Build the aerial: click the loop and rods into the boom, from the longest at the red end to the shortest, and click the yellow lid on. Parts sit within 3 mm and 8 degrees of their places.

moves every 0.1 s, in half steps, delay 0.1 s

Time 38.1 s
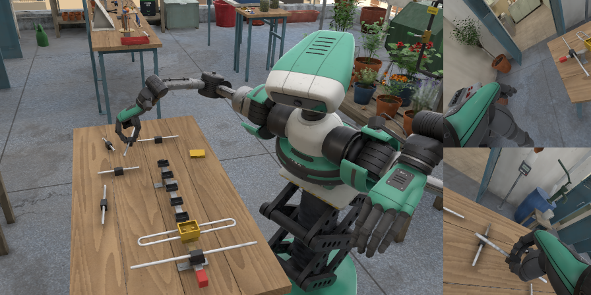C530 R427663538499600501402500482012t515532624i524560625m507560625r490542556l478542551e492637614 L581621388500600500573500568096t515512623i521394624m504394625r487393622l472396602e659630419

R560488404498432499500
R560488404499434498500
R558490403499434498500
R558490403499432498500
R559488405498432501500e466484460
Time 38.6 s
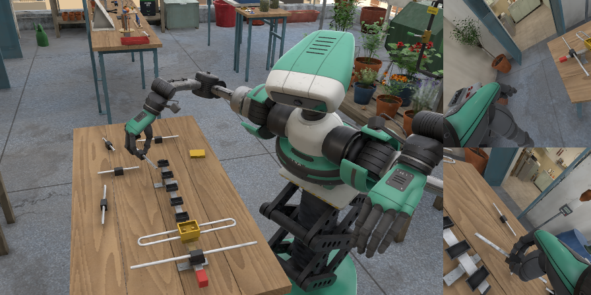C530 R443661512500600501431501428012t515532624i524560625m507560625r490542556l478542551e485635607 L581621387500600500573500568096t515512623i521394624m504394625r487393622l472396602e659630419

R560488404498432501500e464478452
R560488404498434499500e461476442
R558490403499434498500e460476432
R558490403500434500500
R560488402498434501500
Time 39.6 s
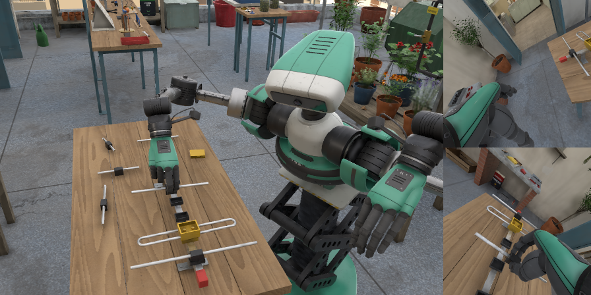C530 R475654459500600500532500405012t515532624i524560625m507560625r490542556l478542551e469624562 L581621387500600500573500568096t515512623i521394624m504394625r487393622l472396602e659630419

R534494449e503490451
R519494472
R509500487498500501500
hold
hold
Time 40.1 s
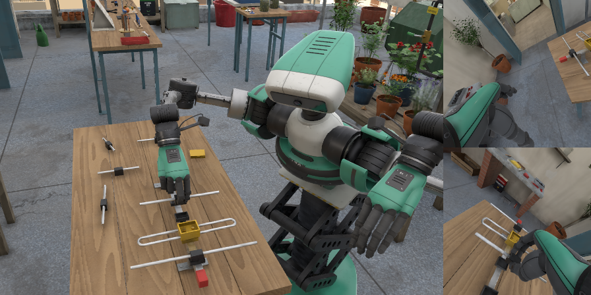C530 R480653451500600500532500405012t515532624i524560625m507560625r490542556l478542551e469623554 L581621387500600500573500568096t515512623i521394624m504394625r487393622l472396602e659630419

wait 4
R501498502
R501496502
R501496502
hold
hold
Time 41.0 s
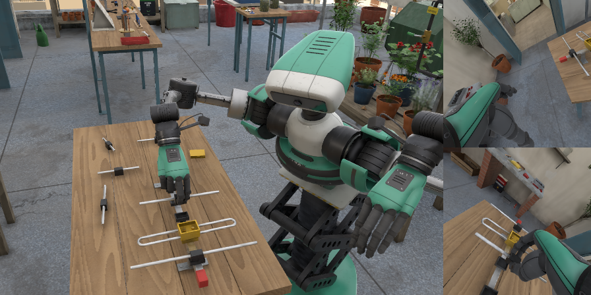C530 R480653451500600500532500405012t515532624i524560625m507560625r490542556l478542551e469623554 L581621387500600500573500568096t515512623i521394624m504394625r487393622l472396602e659630419

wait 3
R500508500t502520494m498487494r500501499
R502518499499498498500
R502528499
R504532499500496500500
R504532499
R502528501
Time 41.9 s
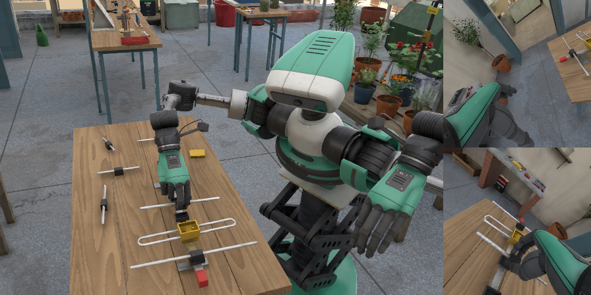C530 R480660451500600500534500406013t516532625i524560625m505559625r490543556l478542551e469626554 L581621387500600500573500568096t515512623i521394624m504394625r487393622l472396602e659630419

R501522502
R500516500
R500514500t501521492m500489494
R500514500
R500512500
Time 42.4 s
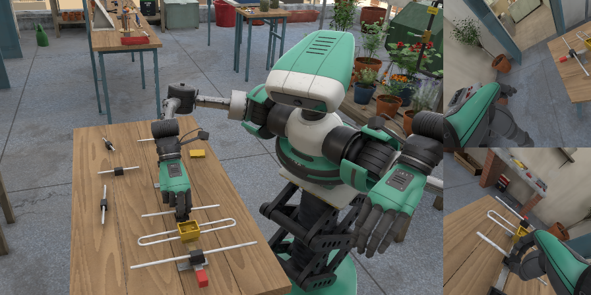C530 R481665451500600500534500406012t515532625i524560625m505559625r490543556l478542551e468628555 L581621387500600500573500568096t515512623i521394624m504394625r487393622l472396602e659630419

R498512501
hold
hold
R500508500t503535484i497484494m500482491r500500501l500500501
R500512500t507550468i495475488m499474484
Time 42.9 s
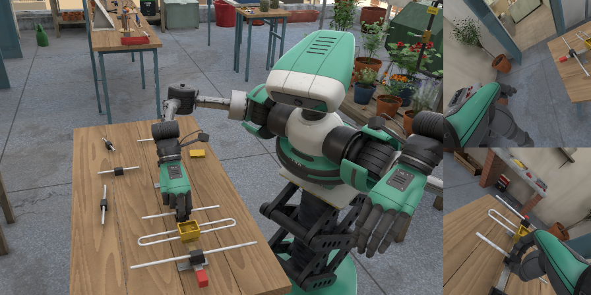C530 R481666451500600499534499406012t515532624i524559625m508559625r490543556l478542551e468629555 L581621388500600500573500568096t515512623i521394624m504394625r487393622l472396602e659630419

R500516500t508554463i495473486m497472482e501500502
R501522502t509555462m494471481e500502506
R498528501i494473486r500500499l501500499e499506504
R496534501t510553462i495472485m498470481
R496538499t510554461m498471482
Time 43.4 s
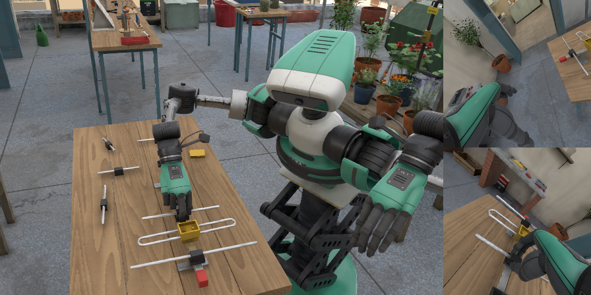C530 R481666451500600498534498406011t514533624i524559625m506559625r490543556l478542551e468628556 L581621388500600500573500568096t515512623i521394624m504394625r487393622l472396602e659630420

hold
R498528501
R498516501
R498504501
R498496501
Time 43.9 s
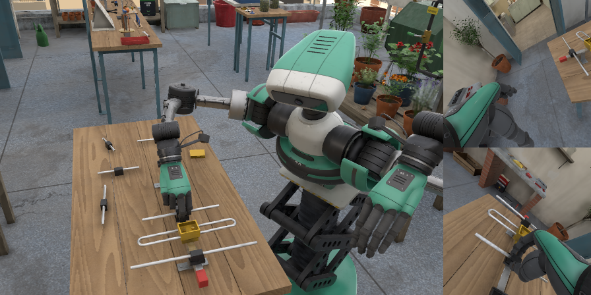C530 R481666451501600499534499406011t514533624i524558625m506559625r490543556l479542551e468629555 L581621388500600500573500568096t515512623i521394624m504394625r487393622l472396602e659630419

R498494501
hold
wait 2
R500496500t507545474i496479490m498477487
R500498500t502517495i498492498m499492497
R498498501t500499500i501500500m500501500
